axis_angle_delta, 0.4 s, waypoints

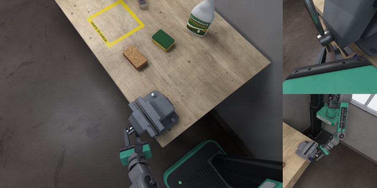R 232 -585 868, -25 -70 -67, -94 34 0, 30. Camera 222 -510 1590, -17 -24 -96, -81 59 -1

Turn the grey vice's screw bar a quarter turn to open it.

position: 2.8 4.7 2.6; rotation: 0.59 0.80 0.08 0.4; gripper: 5.6
